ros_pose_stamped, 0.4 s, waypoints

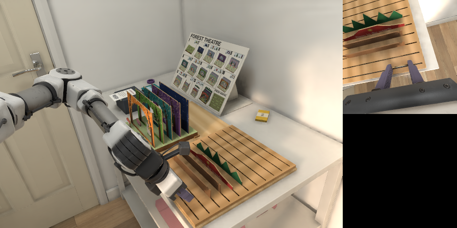R 638 -73 67, 51 1 -86, 1 -100 0, 39. Base. Camera 408 -507 591, 39 77 -50, 86 -50 -9
pose: {position: {x: 0.6385, y: -0.0729, z: 0.0668}, orientation: {x: -0.964, y: -0.003, z: -0.265, w: 0.003}}
gripper: {position: 0.0389}
base: {forward: 0.0000, left: 0.0000, turn_left: 0.000}

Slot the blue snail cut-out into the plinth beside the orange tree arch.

pose: {position: {x: 0.6418, y: 0.0909, z: 0.0792}, orientation: {x: -0.964, y: 0.007, z: -0.265, w: 0.036}}
gripper: {position: 0.0000}
base: {forward: 0.0001, left: 0.0002, turn_left: 0.000}
